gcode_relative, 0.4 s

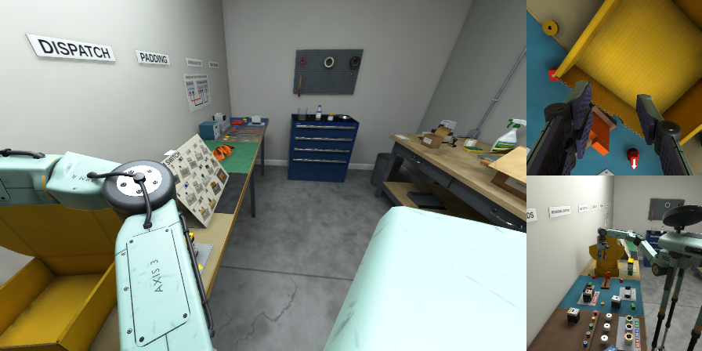R 736 160 178, -1 0 -100, -11 -99 1, 42. Base. Camera 215 -68 525, 57 -65 -50, -75 -66 0

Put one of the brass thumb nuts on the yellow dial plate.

G91 G1 X54.2 Y72.9 Z-58.1 A0.1 B-0.2 C11.4 S42.1
